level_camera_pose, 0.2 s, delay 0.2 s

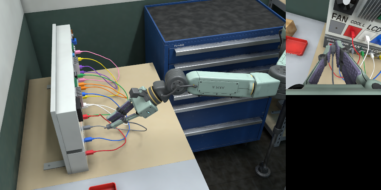R -114 729 780, -83 54 -14, -31 -23 92, 12. Base. Camera 914, -2 62 78, 100 3 0
R471682445417554486469477592012 B500500500

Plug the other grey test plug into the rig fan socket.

R462683443409539489479478595000
